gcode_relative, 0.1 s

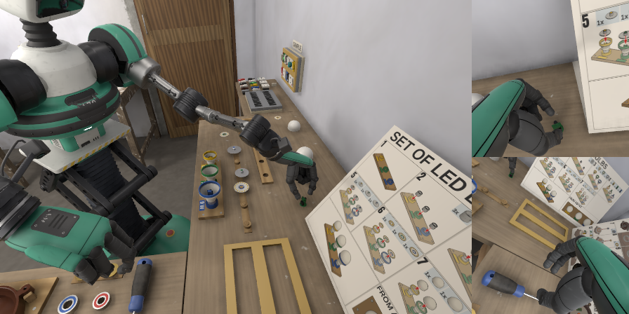R 506 -276 955, 1 0 -100, 89 45 1, 32, tips 15 23 124, 24 71 125, 6 70 125, -10 40 66, -22 39 59. L 733 121 844, 28 -24 -93, -65 -76 0, 12, tips 15 -27 124, 15 -66 125, 6 -44 74, -10 -40 66, -22 -39 59. Base. Camera 797 -351 1297, -40 71 -58, 89 46 -6

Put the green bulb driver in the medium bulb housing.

T1 G91 G1 X0.0 Y0.0 Z0.0 A0.0 B0.0 C0.0 S32.2
T2 G91 G1 X-0.5 Y-0.5 Z-3.8 A0.0 B0.0 C0.0 S13.8
